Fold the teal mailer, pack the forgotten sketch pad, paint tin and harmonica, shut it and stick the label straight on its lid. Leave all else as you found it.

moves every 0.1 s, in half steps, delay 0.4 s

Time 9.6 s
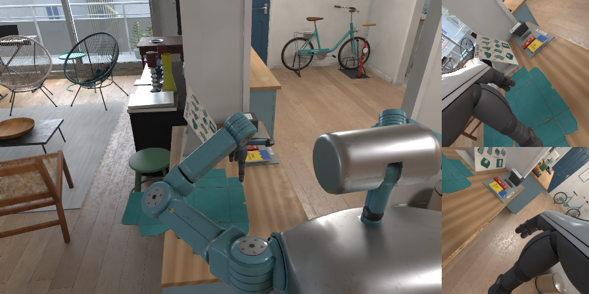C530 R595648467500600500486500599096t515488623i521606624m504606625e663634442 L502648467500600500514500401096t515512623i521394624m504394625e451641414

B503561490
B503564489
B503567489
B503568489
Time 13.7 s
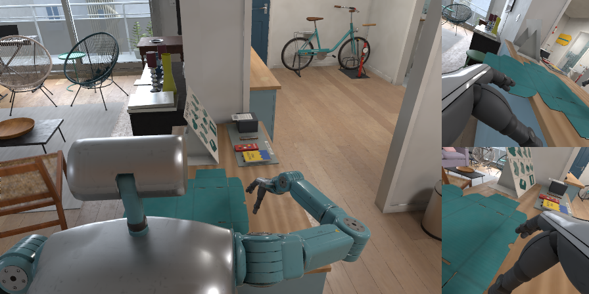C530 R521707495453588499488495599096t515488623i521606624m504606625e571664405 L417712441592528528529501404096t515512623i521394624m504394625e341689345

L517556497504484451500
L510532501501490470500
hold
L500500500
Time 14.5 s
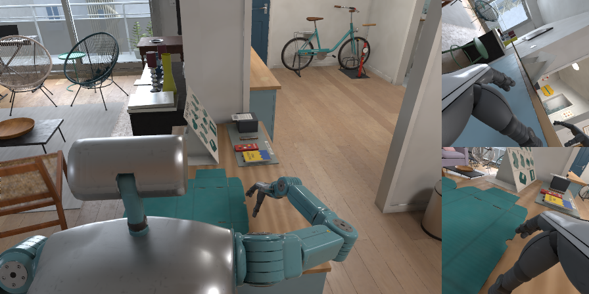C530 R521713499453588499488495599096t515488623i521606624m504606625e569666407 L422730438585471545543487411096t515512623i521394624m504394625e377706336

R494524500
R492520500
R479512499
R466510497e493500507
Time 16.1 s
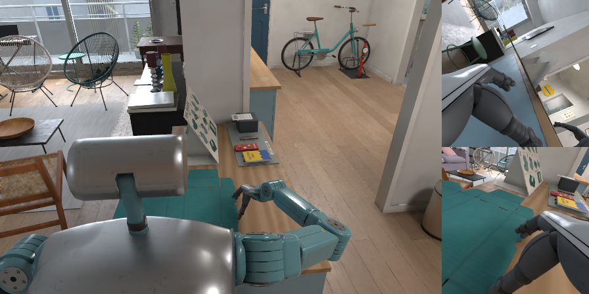C530 R504714496444583499489494599096t515488623i521606624m504606626e567670407 L422730460585471544542488410096t515512623i521394624m504394625e379711358

R434506459499502533500 L500500500
R435514466500500520500
R459512482500500508500e492510500
hold
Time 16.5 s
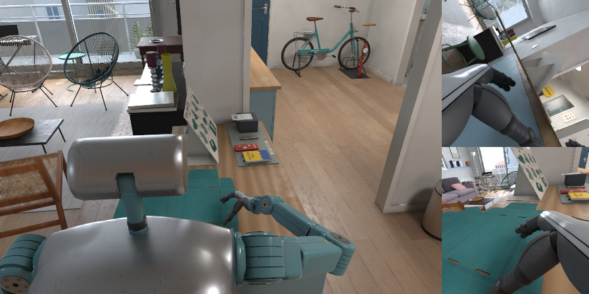C530 R491711486420560500494491599096t515488623i521606624m504606626e567677400 L422729479585471544542487410096t515512623i521394624m504394625e380711373

hold
hold
hold
hold
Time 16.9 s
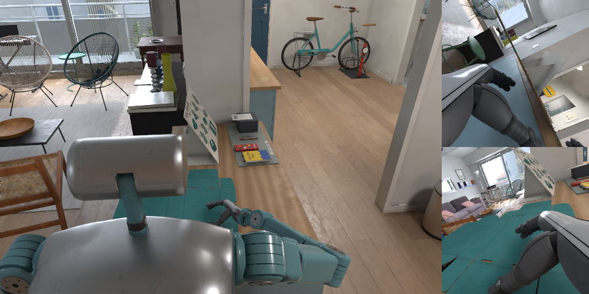C530 R480713481413550501496491599096t515488623i521606624m504606626e565681399 L422729479585472545543487410096t515512623i521394624m504394625e380711373

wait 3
R499510499 L503498520
R499522499 L507496541
R500526500500502500500 L510494550
R500524500 L510494550500502500500
R501528499 L508496548
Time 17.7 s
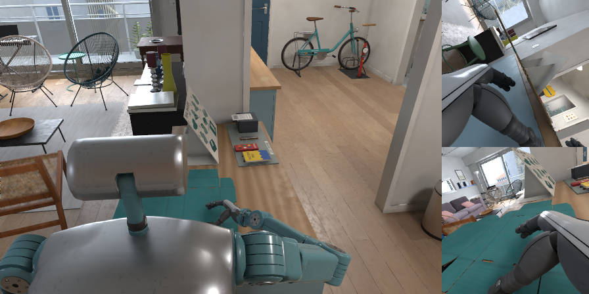C530 R480713481413550500495491599096t515488623i521606624m504606626e564681399 L422729479585472545543487410096t515512623i521394624m504394625e381711375

R500534497 L508494545
R499532496t493501500 L507478530500502503500
Rt490502500m496501500 L506462514500504506500
Rt487502500m494501500 L514460506501506507500
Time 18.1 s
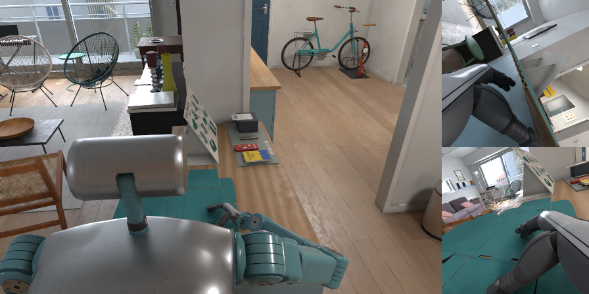C530 R480717481413549502496490599096t519487623i521606624m506606626e562684398 L424728489585471544542488410096t515512623i521394624m504394625e383708386

Rt485502500 L527464507501510507500
Rt484502499m493500500 L534468508501512507500
Rt483502499m492500500 L534470508503514508500t503500500
R496526496497500497500t484503499m491501501 L545472508506518508500
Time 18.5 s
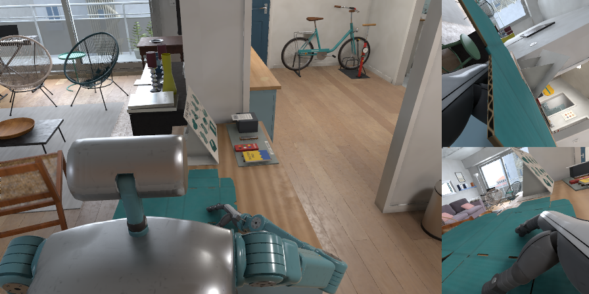C530 R480718481413549502497490599096t524487623i522606624m510606625e562685397 L426722494587473542540489409096t514512623i521394624m504394625e381707388

Rt479504499m491501501 L552474510504520510500
Rt479505498m491501501 L549476510503520514500
Rt482505499m490501501 L542474511503518517500t498500500
R499530496497498494500t481505499 L541474510503520517500
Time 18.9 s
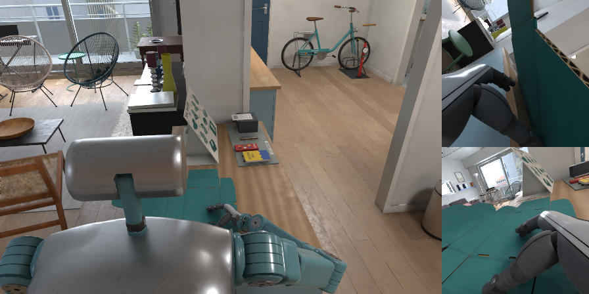C530 R480718481413548502497490599096t523486622i522606624m509606624e562685397 L431715495592478532531493405096t517512623i521394624m504394625e376704393

Rt482505499m489500501 L542478508500518517500
Rt484505499m489500500 L540484508499510518500t503499500
Rt485505499m488500500 L540486506499502521500
Rt487505500m488500500 L538488504497500534500t503499501
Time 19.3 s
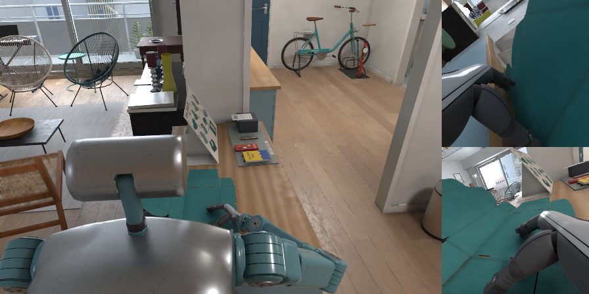C530 R480717481412548503498490599096t521487622i521606624m507606625e562685397 L440710496598487515515499401096t513513622i521394624m504394625e372698403

Rt488505500m487500500 L535486504499500547500t503498501
Rt490505500 L533488504499498552500
Rt491504500m487500500 L533494504497498554500t504498501
Rt492504500 L533498504497498557500e501358586
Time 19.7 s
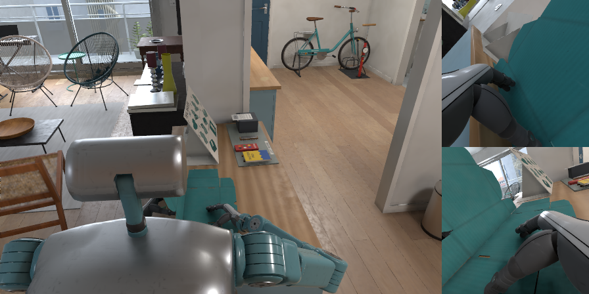C530 R480717481412548503498489599096t521487622i521606624m506606625e562685397 L448707496600502508508500400096t514513622i521394624m504394625e367691409

Rt492505500 L533504507496498561500t505498500e531356579
Rm487499500 L534508506496498561500e565358571
L528508506497498554500t505497500e574376551
Rt491505501 L523508506497498545500t504496501e576408534
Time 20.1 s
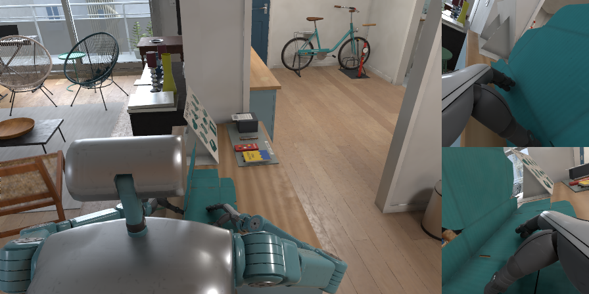C530 R480717481413548503497488599096t522488622i521606624m505607625e562685397 L454706496592539508507503400096t513513623i521394624m504394625e361666425

Rm487499501 L523518506497498537500t504495502e565452520
Rm487498501 L525524508500498528500t504495502e558482513
L523522506500500517500t501494502e541498507
Rm487498500 L518520501t500493501
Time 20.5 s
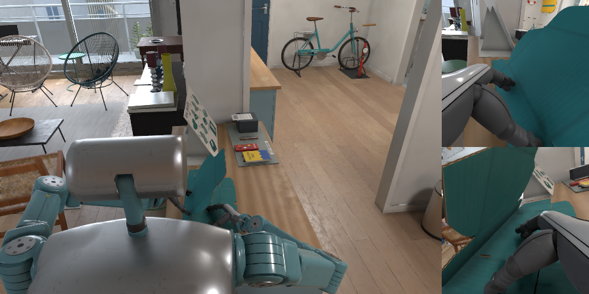C530 R480717481412548503497488599096t522488622i521606624m505607625e562685397 L459708496569572507506504400096t517512622i521394624m504394625e374641436

Lt499493501
hold
Lt499494501
hold
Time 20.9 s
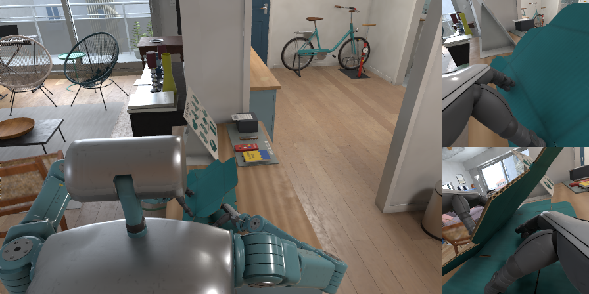C530 R479717480413549503497487599096t521488622i521606624m504607625e562685397 L461710497556582506505504400096t518515622i521394624m504394625e381637438

Rm488497500 Lt498494501
hold
Lt498494501
Lt497494501
hold
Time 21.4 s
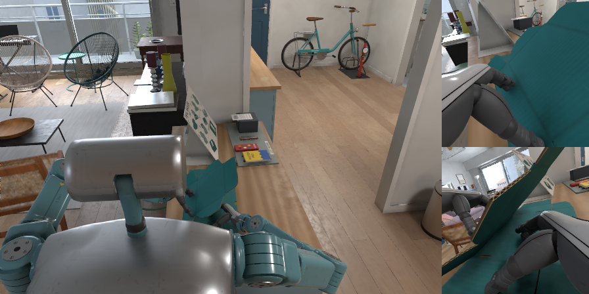C530 R479717480413549503497487599096t521488622i521606624m504607625e562685397 L461709497556582505505503400096t517513622i521394624m504393625e382636438

Rm489497500
Lt497494501
Rm489496500
Lt496494501
Rm489496501
hold
L510520501
L499510501504498487500t496493501m501501500
Rm489495501 L484500501504496470500
L472496503506496449500
L467496504507498431500
L462502504506498426500m499500500
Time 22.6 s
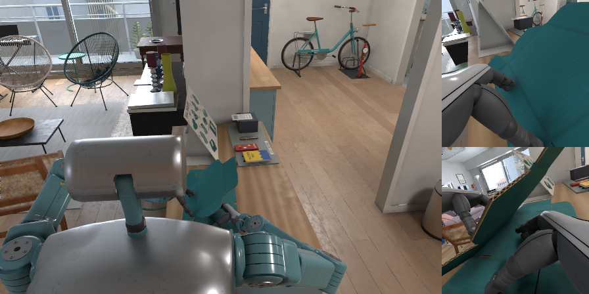C530 R479717480413548503497488599096t521488622i521606624m504607625e562685397 L462709497557582505505502400096t515513622i521394624m504393625e379638437

L458508506503498429500t501499500
L458514506503498432500t502500500
Rm490496501 L453522504503498432500t503500500
L452526503501494439500
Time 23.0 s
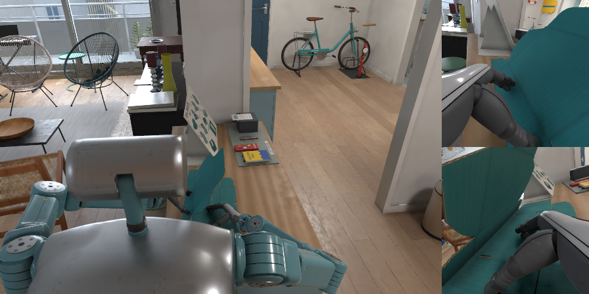C530 R479717481413548504497487599096t521488622i521606624m504607625e562685397 L457706496585552507506502400096t512508622i521394624m505394625e362665426

L452530500501490456500t502502501
L453532499500486472500t501504501
L453534499500482480500
Rm489496500 L462530499499484487500t500502500
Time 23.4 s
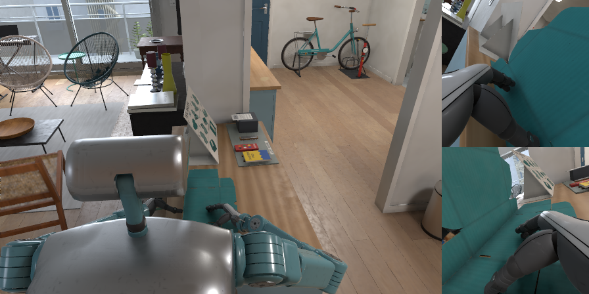C530 R480717481413548504497487599096t522488622i521606624m504607625e562685397 L449706496600506507507500400096t514507622i521394624m504394625e367691409

hold
L497506503
hold
hold
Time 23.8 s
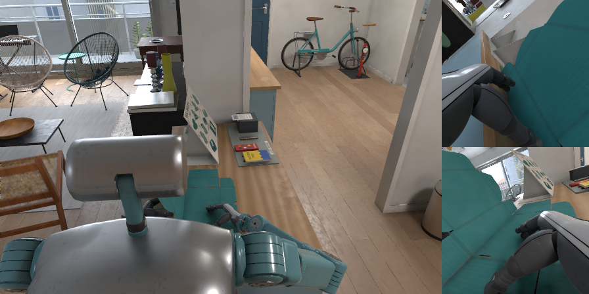C530 R480717481413548504497487599096t522488622i521606624m504606625e562685397 L438712496597486518518498402096t515511623i521394624m504394625e371698401

hold
hold
Rm490495501 L501506507
hold
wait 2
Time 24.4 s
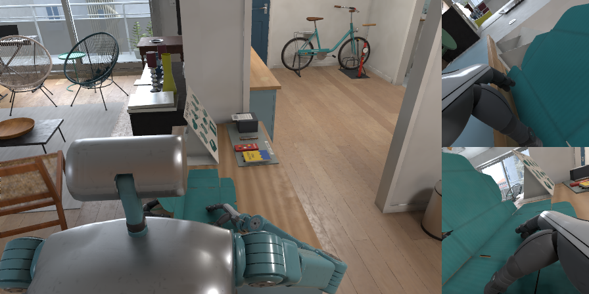C530 R479717481413548503497487599096t522488622i521606624m504607625e562685397 L437713496597485520520497402096t515512623i521394624m504394625e371699400

R501516499t493506502i500496501m496494500 L467500493t500496501i500503501m500504500
R501500499t493510503i500491501m499489500 L434494482t500490501i500509501m500510500
R501484499t494511502i500488501m500487500 L418490477t500487501i500511501m500512500
R500468497496498496500i500488500m500487501 L419490482499498501500t500488501i500512500m500512500
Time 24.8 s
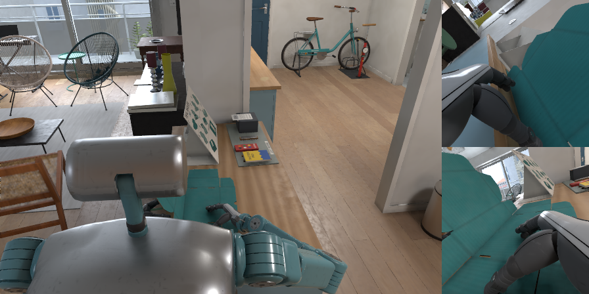C530 R479717481413548503497487599096t522488622i521606624m504607625e562685397 L437713496597485520519497402096t515512623i521394624m504394625e371699401

R492448497506490480500t499509500i500489500m501488501 L411504516490482516500i500511499m500511500
R483436497513480462500t500509500i500489500m500488500 L400518552482466530500i500504500m500505500
R480432497514476452500t500510500i500489500m500488500 L397522561479460535500t500498498i500504500m500504500
R479432496514476452500t500510500i500489500m500488500 L397520552479462535500t500503499i500504500
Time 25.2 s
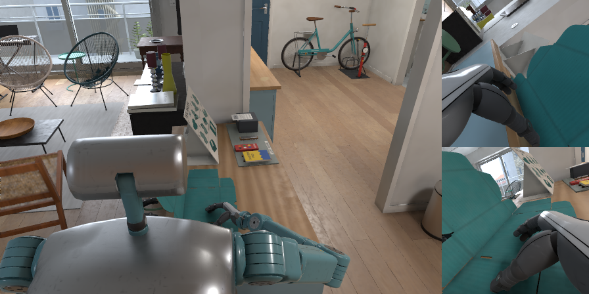C530 R480713480414550501496491599080t515499625i521592626m504594625e565680399 L422711492597486521520497402077t515499626i521407626m504407625e358696395

R476432493514474452500t500510500i500495500m500495500 L395516540477462534500t501487500i500514499m500508499
R476432493516474451500t500510500i500495500m500494500 L391512530477462534500t500497500i501500500m500501500
R476432493517474452500t501505499i500494499m500496499 L381510520475460534500i500498500
R477434492516474453500t502521495i500482496m500489497 L376504511473460535500t499503499i500494500
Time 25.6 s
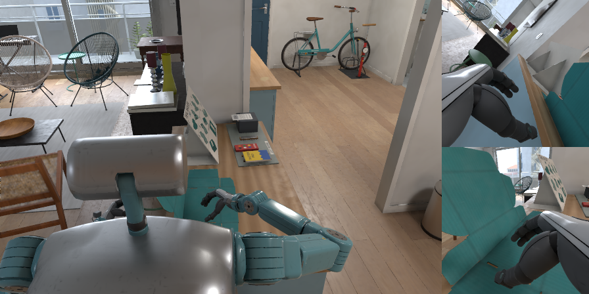C530 R476700479434575495476485596053t515510625i521578626m504579626e566672407 L399716504588513546547491412066t515495625i521415625m504414625e350690394

R476434490514474452500t500502500i500501500m500499500 L394502499475472537500e456444507
R476436493514476452500i500506501 L419500490477490540500
R479438496514474458500 L446498480479510544500
R483434500513470465500e462434538 L466498472477526548500
